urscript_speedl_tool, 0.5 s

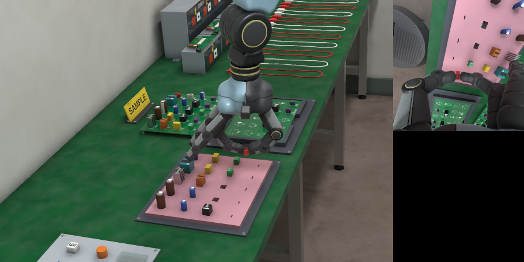R 46 682 1235, -5 100 1, -99 -5 12, 7, tips 0 -17 158, 30 115 165, 0 13 160, -30 115 165. Camera 736, -4 45 89, 100 9 0

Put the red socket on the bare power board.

speedl(in_tool([-0.216, -0.008, 0.002, -0.01, 0.03, -0.77]), a=5)
rq_move(255)
set_thumb([0.000, 0.000, 0.000])
set_index([0.000, 0.000, 0.000])
set_middle([0.000, 0.000, 0.000])
set_ring([0.000, 0.000, 0.000])
